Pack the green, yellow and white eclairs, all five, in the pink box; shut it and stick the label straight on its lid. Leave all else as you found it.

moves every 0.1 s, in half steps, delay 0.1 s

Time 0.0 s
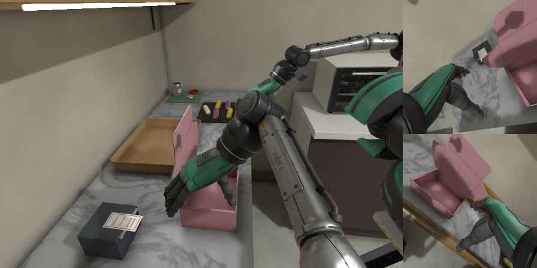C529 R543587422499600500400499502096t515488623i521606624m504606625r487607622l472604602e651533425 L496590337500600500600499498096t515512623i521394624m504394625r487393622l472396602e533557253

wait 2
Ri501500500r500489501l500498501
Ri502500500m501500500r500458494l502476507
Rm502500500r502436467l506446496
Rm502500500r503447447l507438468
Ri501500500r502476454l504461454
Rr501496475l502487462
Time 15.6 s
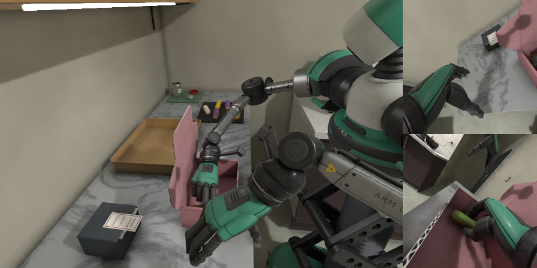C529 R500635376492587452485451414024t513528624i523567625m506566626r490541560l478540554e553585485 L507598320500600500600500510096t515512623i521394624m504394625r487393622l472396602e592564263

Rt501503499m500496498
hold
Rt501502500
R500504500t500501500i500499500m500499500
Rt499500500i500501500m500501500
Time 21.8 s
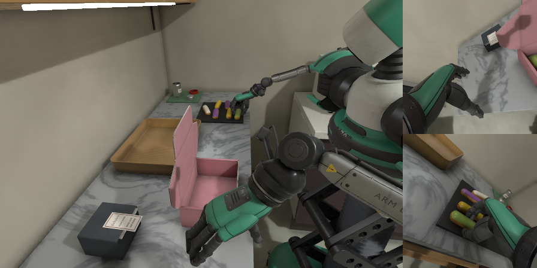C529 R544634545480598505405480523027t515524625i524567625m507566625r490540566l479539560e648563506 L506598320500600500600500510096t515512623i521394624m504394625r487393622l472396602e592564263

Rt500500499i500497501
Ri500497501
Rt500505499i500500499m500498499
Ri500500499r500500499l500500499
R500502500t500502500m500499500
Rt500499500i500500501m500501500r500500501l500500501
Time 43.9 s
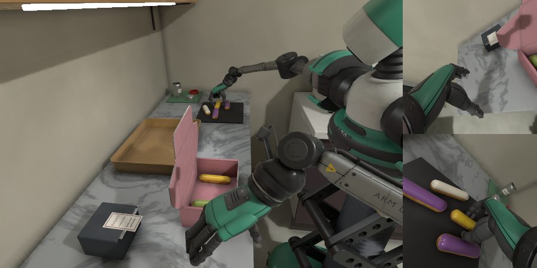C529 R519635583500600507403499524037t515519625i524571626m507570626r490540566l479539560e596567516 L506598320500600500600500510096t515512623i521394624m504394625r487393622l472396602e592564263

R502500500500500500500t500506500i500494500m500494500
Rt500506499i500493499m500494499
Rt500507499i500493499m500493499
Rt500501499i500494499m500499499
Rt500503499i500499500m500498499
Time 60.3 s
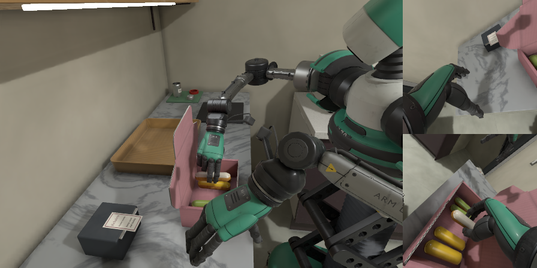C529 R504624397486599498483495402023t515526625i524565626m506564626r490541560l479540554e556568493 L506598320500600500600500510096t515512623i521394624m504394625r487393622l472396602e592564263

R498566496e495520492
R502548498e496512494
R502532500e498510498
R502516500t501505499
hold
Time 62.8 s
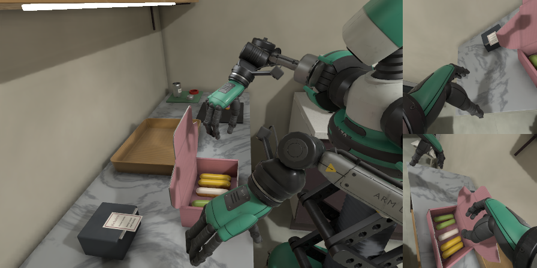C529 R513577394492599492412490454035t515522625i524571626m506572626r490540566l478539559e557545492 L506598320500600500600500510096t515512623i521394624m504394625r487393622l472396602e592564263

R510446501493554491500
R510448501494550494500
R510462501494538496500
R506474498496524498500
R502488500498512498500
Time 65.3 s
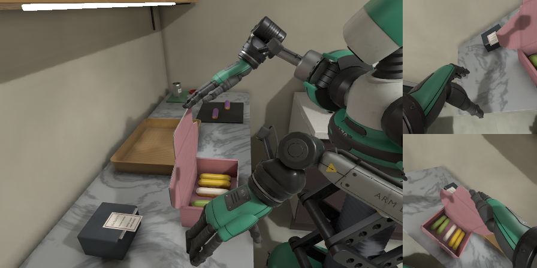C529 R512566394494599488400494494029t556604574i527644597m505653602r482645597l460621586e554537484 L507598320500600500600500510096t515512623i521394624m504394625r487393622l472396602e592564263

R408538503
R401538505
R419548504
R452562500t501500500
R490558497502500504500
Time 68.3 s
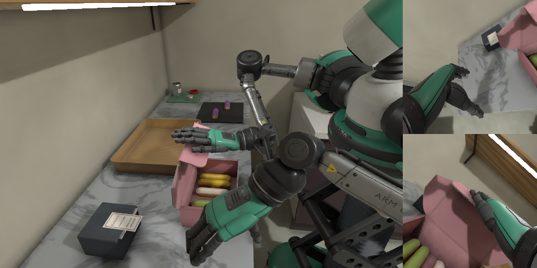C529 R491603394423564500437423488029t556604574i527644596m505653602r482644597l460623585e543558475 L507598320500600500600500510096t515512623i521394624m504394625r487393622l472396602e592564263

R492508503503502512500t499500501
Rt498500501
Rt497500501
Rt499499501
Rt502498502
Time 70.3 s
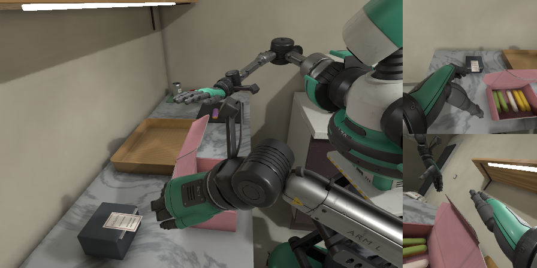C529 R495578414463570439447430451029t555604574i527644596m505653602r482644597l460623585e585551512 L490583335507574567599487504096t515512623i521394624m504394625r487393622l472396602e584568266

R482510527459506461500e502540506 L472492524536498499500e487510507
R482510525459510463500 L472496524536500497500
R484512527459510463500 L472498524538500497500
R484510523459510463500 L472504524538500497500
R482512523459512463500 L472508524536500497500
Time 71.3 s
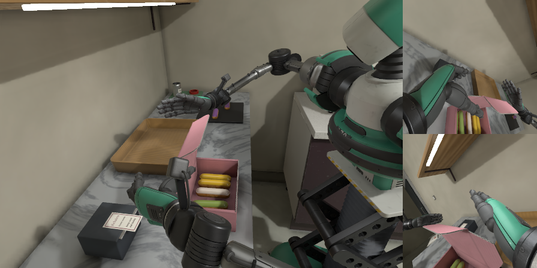C529 R486582426486520403405470508029t555604574i527644596m505653602r482644597l460623585e585563513 L475582351509512599598481493096t515512623i521394624m504394625r487393622l472396602e574585276

R484510521459510463500 L475512534534500499500
R484510521459510463500 L479510535530500498500
R487512519463510465500 L485508533524500498500
R489510515468508472500 L494506532516500499500
R493506512477506480500 L500504530510500499500
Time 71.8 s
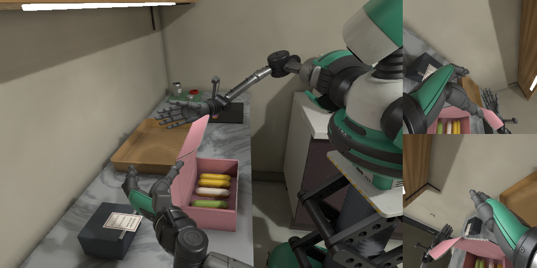C529 R482584431479489403403509520029t555604574i527644596m505653602r482644597l460623585e585565513 L469584360510485598598482488096t515512623i521394624m504394625r487393622l472396602e569596285

R496502506487504487500 L500500522
R500500502 L501500512
hold
hold
hold
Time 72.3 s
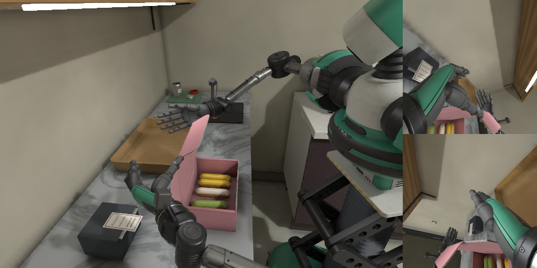C529 R481585433475482405404519521029t555604574i527644596m505653602r482644597l460623585e585565513 L469584364509482598597481487096t515512623i521394624m504394625r487393622l472396602e569597286

Lt505497501i500497499m500499500
Lt534476501i501487494m500492499r500497499
Lt557446489i503478488m500478495r499488496l498496497
Lt554419469i505468477m500465486r497475488l494493495
Lt517411453i505474479m500468483r496472484l491487489
Lt486432460m500479486r496480486l490484486
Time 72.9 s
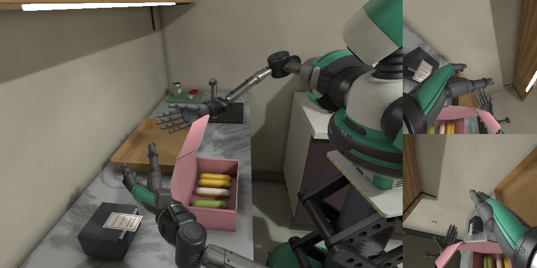C529 R481585433475483405404519521029t555604574i527644596m505653602r482644597l460623585e585565513 L469584364509482598597481487058t580435598i525364606m504360614r485370611l467391599e569597286

Li501494494m501489491r498489491l493488489
Lt487486491i500501500m501496496r499496496
Lt496497499i499517510m500508505r500502501l499499498
Lt502503503i497541513m500533514r502520511l501509506
Lt502504504i497550504m500550509r503543511l505528511
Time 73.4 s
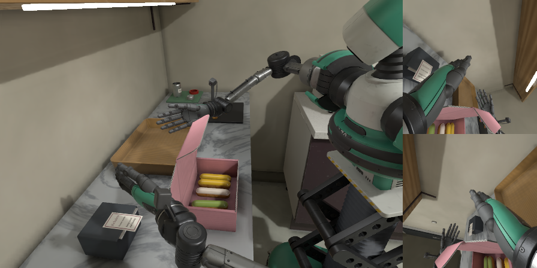C529 R481585433475483405404519521029t555604574i527644596m505653602r482644597l460623585e585565513 L469584364509482598597481487014t559398576i525378611m504362613r483366607l461382590e569597286

Lt503504504i498539496m500549499r503551501l506542505
Lt505504501i499520494m500531495r502541492l506540496
Li500507497m500514497
Lt502502500i500504497m500508498
Lt501501501l500503498
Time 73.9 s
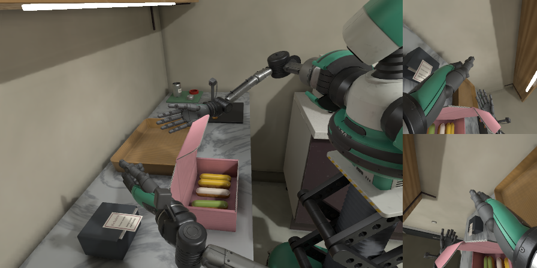C529 R481585433475483405404519521029t555604574i527644596m505653602r482644597l460623585e585565513 L469584364509482598597481487000t564404579i523418607m504413613r487421606l468430592e569597286

Ri499497503
Rt503498501i498482513m500490508r501497504l500499501
Rt506496502i497457516m500466517r502479514l502490508
Rt505495504i497449507m500443513r503458515l505471514
Rt506495503i498457496m500449502r503450507l506457508
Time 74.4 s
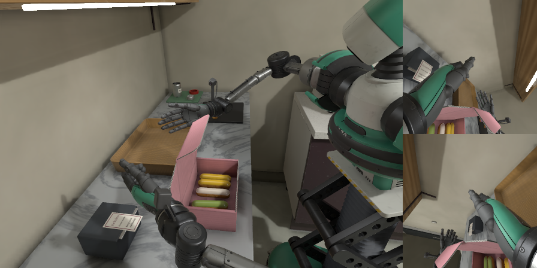C529 R481585433476483405404519521000t560601576i524604613m505620619r484624611l462612594e585565513 L469584364509482598597481487000t565404580i523420605m504416612r487421606l468431591e569597286

Rt505496502i499478494m500467495r502458497l506458498
Rt504497501i500491497r501476495l503475494
Rt502498501i500497498m500493496
Rt500498502i500498498m500496497r501494497l501496498
R497500490t500499501e490494497 L501498508
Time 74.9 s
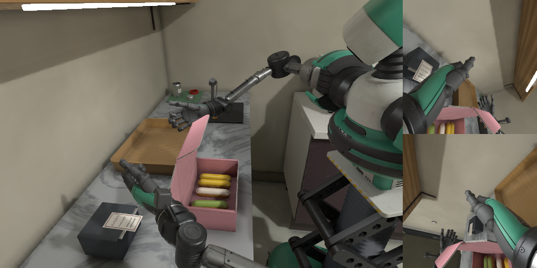C529 R481585433475483405404519521000t564596579i523581605m505585611r486580607l468570592e585565513 L469584364509482598597481487000t565404580i523420605m504416612r487421606l468431591e569597286

R494500473e479494492 L502500524
R497498460500502500500 L507500543500498498500
R508498452500508500500 L516498557500496498500
R522498453500512500500 L532500553500490500500
R531498460502516502500 L550500532498484504500
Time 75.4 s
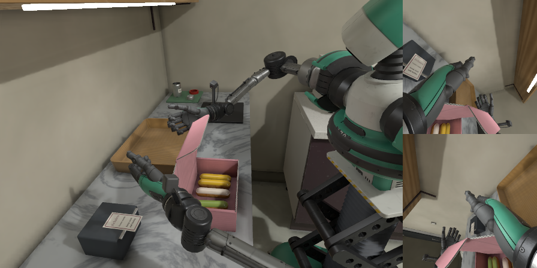C529 R482585423471482406405519526000t564596580i523580605m505584611r487578605l468568591e581565511 L473585375505482598598481491000t565404580i523420605m504416612r487421606l468431591e569598286

R530496468502520504500 L551498516500480504500
R522496476502522504500 L535496513502478504500
R514498479500524502500 L519498517502478502500
R505498486498524502500 L509498515502476502500
R501498488500524504500 L505500510502476502500
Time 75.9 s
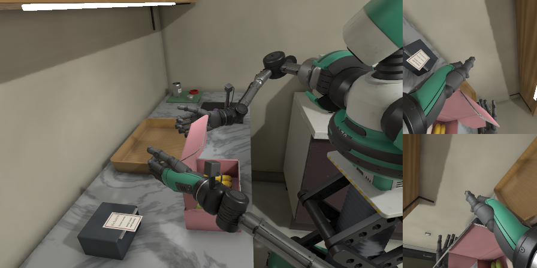C529 R486584418454483413412516544000t564596580i523580605m505584611r487578605l468568591e578565510 L480584378487483598598484511000t565404580i523420605m504416612r487421606l468431591e574591278

R501498490500524504500 L504500506504476502500
R501496490498522504500e465492481 L502498506504476502500
R499496492498522504500e464498477 L500498506502476504500
R497494492498524504500e462502475 L498498506502476504500
R497496492498524506500e460502475 L499500508504478502500
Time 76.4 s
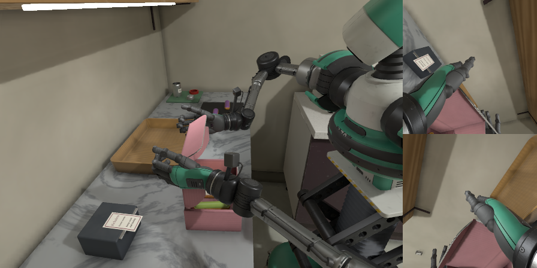C529 R486584416437482424422514561000t564596580i523580605m505584611r487578605l469568591e570564505 L480583379467481592594487531000t565404580i523420605m504416612r487421606l468431591e571584278

R497494490498522506500 L499498510504478502500
R495494488498522506500 L499498512504476504500
R495492488495522508500 L497496512504476504500
R495492488495522508500 L497496514506478504500
R507500486496516504500 L511504513504484500500l501500500
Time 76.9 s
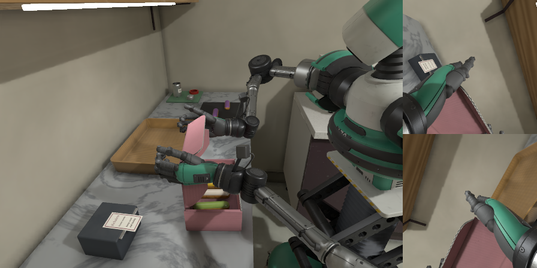C529 R484583414424478439436511576000t564596580i523580605m505584611r487578605l468569591e560566497 L479583381449477583586489550000t565404580i523420605m504416612r487421606l468431591e566587283

R529516488496508496500 L532520504502492494500
R545524491498504500500e491514489 L544528497502498498500
R547524491501502516500e489524487 L544526495503498514500
R543522491502500526500l499499499e493542487 L540524495506498525500
R539526491502498528500e495548486 L536526495506500529500
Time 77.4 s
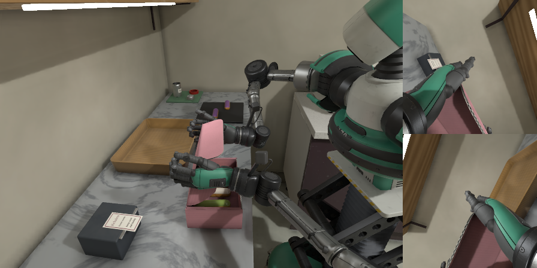C529 R494589412424472441438505578000t564596580i523580605m505584611r487578605l469570592e557572494 L489589380448472581585494553000t565404580i523420605m504416612r487421606l469431591e571593282

R530522496500490522500 L527522494504508522500
R520514501499476510500l498498499 L515514493503524510500
R512510505498468500500 L507508492502534502500
R508508505498468498500 L503506492500530498500
R508514505499474492500l498497499e538496531 L504510494498524494500
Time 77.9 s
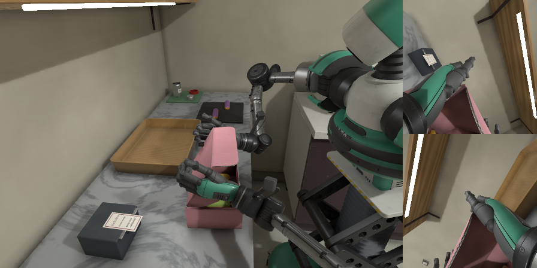C529 R499592412440466427423498564000t564596580i523580605m505584611r487578605l469570591e563573500 L494592379468466588594501534000t565404580i523420605m504416612r487421606l469431591e576592278

R510522503499482484500e536502527 L506516496495518486500
R512526501499488480500 L508522497491512481500
R510526499501492480500l497498499 L508524499491506483500
R504520498501496484500 L504518500493502487500
R500508500
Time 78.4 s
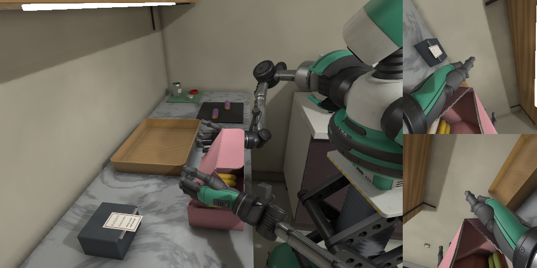C529 R501598411444475421417510556000t564596580i523580605m505584611r487578605l468568591e570573504 L496598378473475593596490525000t565404580i523420605m504416612r487421606l469431591e578589274

R492496503 L490494499l499500500
R481486507 L480484501
R477480514 L474478496
R478480524 L473480486e492484499
R489480537l501501501 L478480468
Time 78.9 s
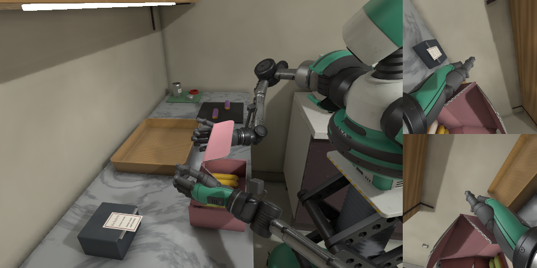C529 R497595414444476421417511555000t564596580i523580605m505584611r487578605l466567590e572571506 L491594377473476593596489525000t565404580i523420605m504416612r487421606l468431591e577587275

R504476554 L488476447
R517474561l502502501 L499476436
R526476558 L505478436
R521484544 L506484452
R508494521 L504492478
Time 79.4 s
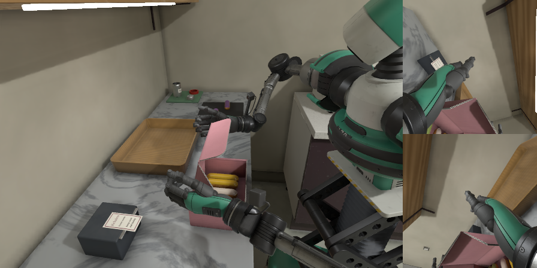C529 R501589429444476421417510556000t564596580i523580605m505584611r487578605l468569591e591568514 L490589362473476593596489525000t565404580i523420605m504416612r487421606l468431591e585581268

hold
R498500500
hold
R502496498500498500500 L502498502500504502500
R502494494502492502500 L504496504498508504500
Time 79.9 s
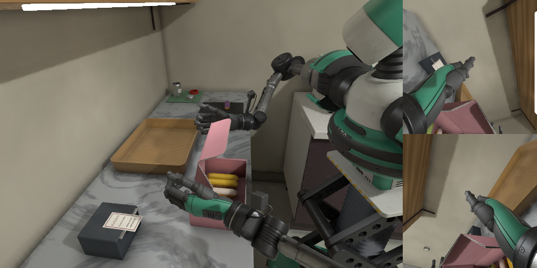C529 R501589429444476421417510555000t564596580i523580605m505584611r487578605l468569591e592568515 L490589362474476593597490524000t565404580i523420605m504416612r487421606l468431591e585581268

R505490488506486506500 L505494508497514508500
R505486484509478511500 L509492515495522512500
R506484474509478511500 L512492523495528514500
R503486460509482509500 L516490533495528514500
R499488454507490509500 L517494541495518512500
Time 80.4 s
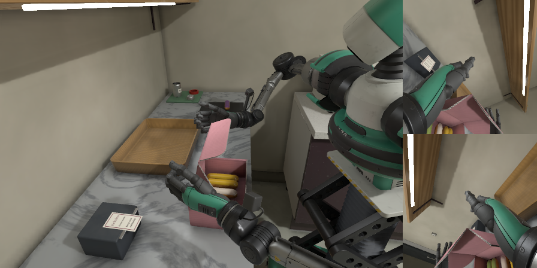C529 R503585422460478411409500541000t564596580i523580605m505584611r487578605l468569591e591568515 L494587367496478597600501504000t565404580i523420605m504416612r487421606l468431591e581579269

R495492460502500506500 L513496547498502506500
R496494472498510502500e455500483 L509498543502488502500
R497496484498518502500e461500485 L504498524504482498500
R497496490496522502500e461502483 L501498510504478498500e510532507
R497498492496522500500 L500496506504478498500
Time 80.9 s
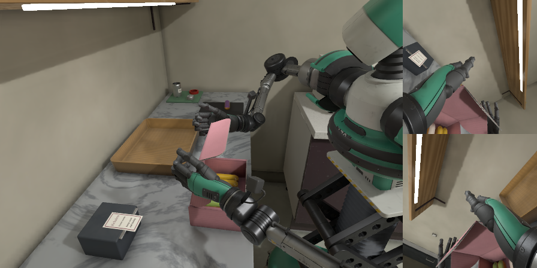C529 R501584416452476415413497550000t564596580i523580605m505584611r487578605l468569591e580568511 L495586376488476596599503513000t565404580i523420605m504416612r487421606l468431591e581587272

R496498494496522500500 L498498506506478498500
R494496496494522502500 L498496506506478500500
R494496494494522502500 L497496508504476500500
R494496494496522502500 L497498510504476500500
R495496492496522504500 L497498510506478500500
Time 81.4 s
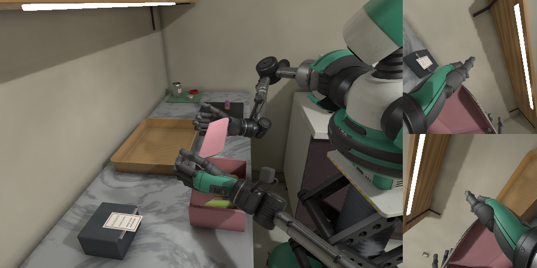C529 R499583414436473428425499566000t564596580i523580605m505584611r487578605l468569591e570570505 L494585377467472590594501534000t565404580i523420605m504416612r487421606l468431591e579591275

R495496490494522506500e451514462 L497496512508478503500
R495494488494520506500e451512458 L499496512508480503500
R495494488494520506500 L499496512508480503500
R497504492494516496500 L499504510505484492500
R502520496494508475500 L504520504498494474500
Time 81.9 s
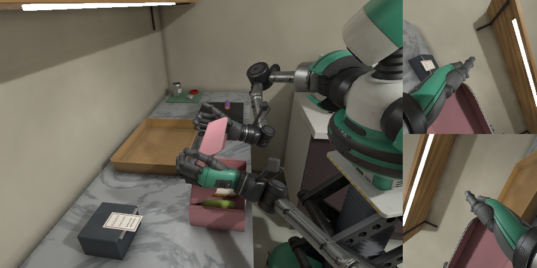C529 R497583413425469442438502579000t564596580i523580605m505584611r487578605l468569591e559574496 L492585379451468581586498551000t565404580i523420605m504416612r487421606l468431591e575597281

R512526497494502475500 L512526501496500476500
R522520496498500496500 L522520498498500496500
R525516494501498512500 L524516496503500512500
R525514494503500518500 L524516496505500518500
R522514496503500518500 L522516496505498518500l500501500
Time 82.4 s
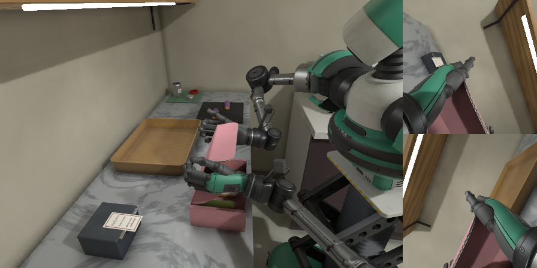C529 R502588412424470442439504579000t564596580i523580605m505584611r487578605l468569591e559577495 L498590379451470582586496551000t565404580i523420605m504416612r487421606l468431591e579598279

R518514495501500514500e501526492 L518514497503498514500
R512510497501500510500e502522494 L512510499503500510500l500501500
Re500510496
L502502500
hold
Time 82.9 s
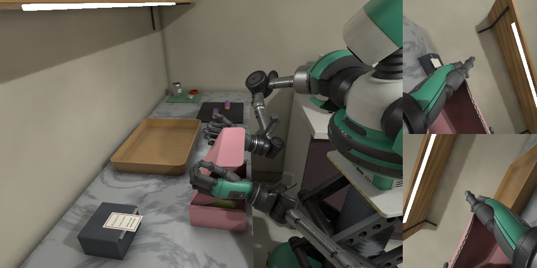C529 R505590411426466442438498579000t564596580i523580605m505584611r487578605l468569591e559581494 L500592378453465581586502551000t565404580i523420605m504416612r487421606l469431591e580601280

hold
Ll499501499
hold
R498498500
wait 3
R504502504498480500500 L502504496500516498500
R508506507498462498500 L504506494500532498500
R509508509500466496500 L507506492500534498500e510466475
